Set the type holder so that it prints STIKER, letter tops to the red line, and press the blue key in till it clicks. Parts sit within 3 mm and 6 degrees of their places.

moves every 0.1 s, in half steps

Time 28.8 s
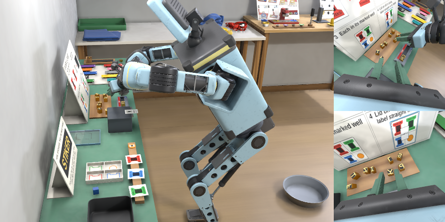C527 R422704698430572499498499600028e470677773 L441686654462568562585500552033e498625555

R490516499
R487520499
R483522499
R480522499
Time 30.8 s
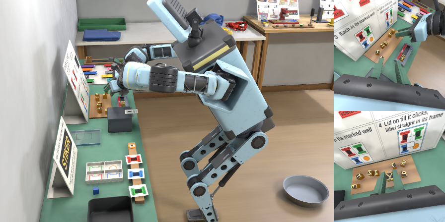C527 R419699696431572489483500599019e470674775 L441686654462568562585500552033e498625555

R518496491500464500500
R519498489498464501500
R519498489498464501500
R521498491500462500500
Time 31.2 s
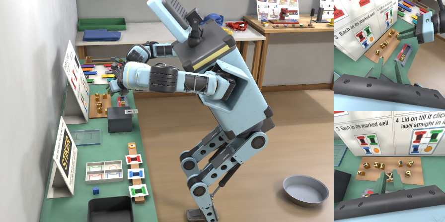C527 R423698694437572470457500590019e475672783 L441686654462568562585500552033e498625555

R521498491500462500500
R521498491500464500500e519484526
R521498491500464500500e518484524
R522500493500462500500e518486519
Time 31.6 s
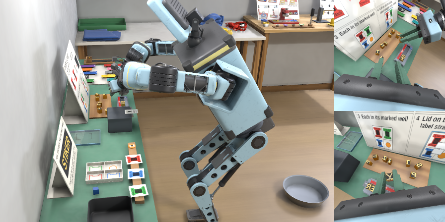C527 R428698692448572454433500575019e480669788 L441686654462568562585500552033e498625555

R522500493500462500500e517490518
R522500493500464500500e514488517
R522500493500464500500
R523500494500464500500
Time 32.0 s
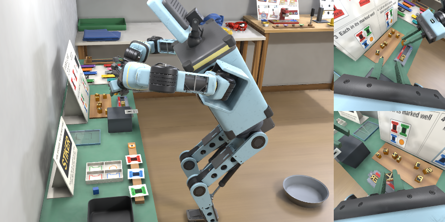C527 R433698690463572441416500554019e483667792 L441686654462568562585500552033e498625555

R524500493500462500500
R523502494500462500500
R523502494500464500500
R523502494500464500500
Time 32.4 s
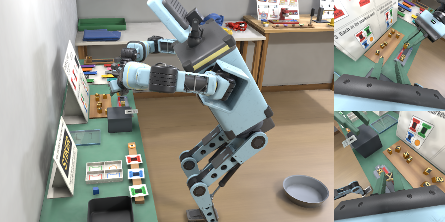C527 R438698689480572433404500528019e484667793 L441686654462568562585500552033e498625555

R523502494500462500500
R524502496500462500500
R524504496500464500500
R521504496500466500500
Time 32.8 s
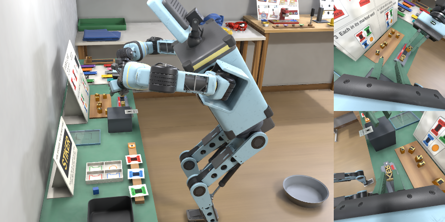C527 R443699688500572430400500501019e482668791 L441686654462568562585500552033e498625555

R518504498500468500500
R515512497500478500500
R509522496500488500500
R505528497
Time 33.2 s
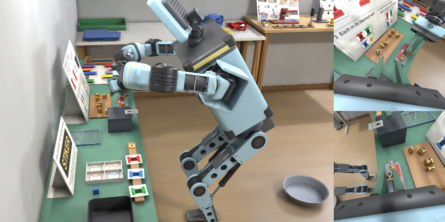C527 R445702687510571431401500486019e481670789 L441686654462568562585500552033e498625555

R501530497
R499520498
hold
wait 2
R499500498
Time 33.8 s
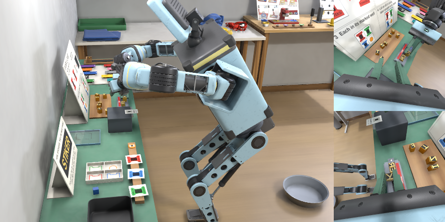C527 R445706687510572431401500486019e481672789 L441686654462568562585500552033e498625555

R495502496
R492504496
R489504495
R489504495
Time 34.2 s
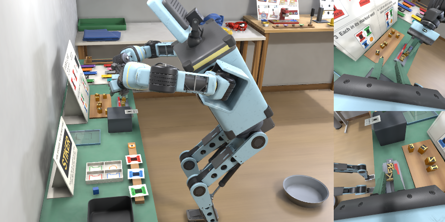C527 R444706686510572431401500486019e480673787 L441686654462568562585500552033e498625555

R493506497
R498508497
R501510497
R501510497e499500498
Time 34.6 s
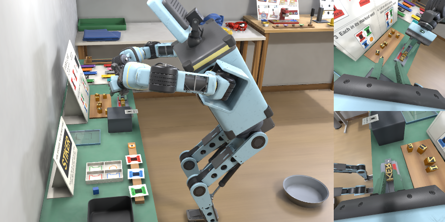C527 R443708685510572431401500486019e479673787 L441686654462568562585500552033e498625555

R501510497e497494499
R501508497e499500498
R501508497
L500500500
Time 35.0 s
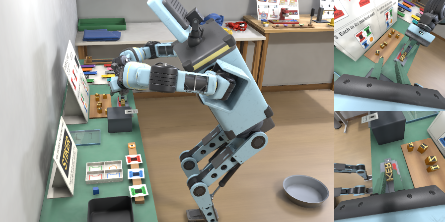C527 R443709685510571431401500486019e479673787 L441686654462568562585500552033e498625555

hold
hold
R500500500500500500500
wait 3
R499500498500500500514
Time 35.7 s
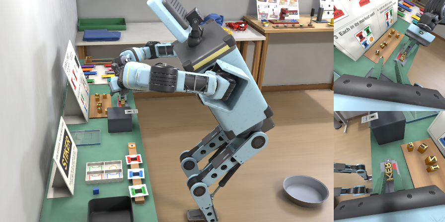C527 R443709685510571431401500486019e479673787 L441686654462568562585500552033e498625555

R499500498500500500508
hold
hold
R501498502
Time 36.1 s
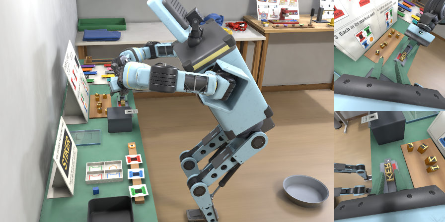C527 R443709685510571431401500486027e479673786 L441686654462568562585500552033e498625555

R500486507
R494472513
R483462511
R467464505500500500506
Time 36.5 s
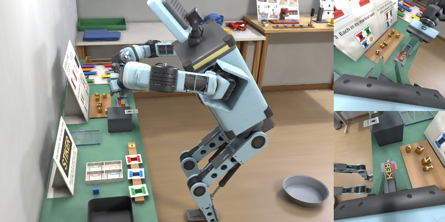C527 R441704687509571430401500486027e479671787 L441686654462568562585500552033e498625555

R442474500500498500500
R420486498
R411498499500498500500
R413506500
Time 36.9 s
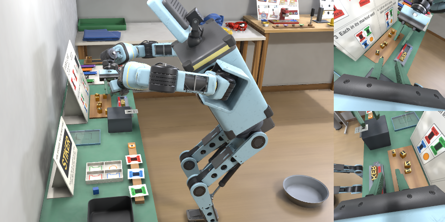C527 R426700687511571430401500485033e473671779 L441686654462568562585500552033e498625555

R424510498498498501500
R439516495
R464522493500500500500
R487522492
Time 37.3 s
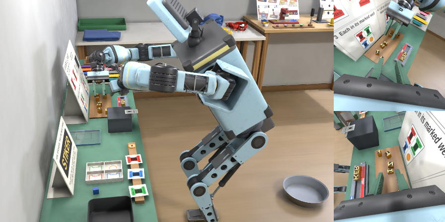C527 R413703686512570430401500483033e467673770 L441686654462568562585500552033e498625555

R499514496
hold
hold
R500502500500500500495
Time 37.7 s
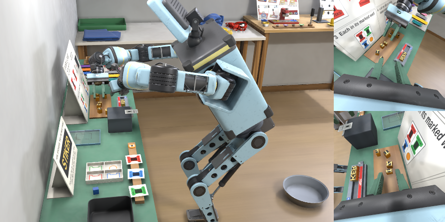C527 R413705686511571430401500484033e467673770 L441686654462568562585500552033e498625555

R503506493
R507510486
R506514484500502500500
R503516483e498500497
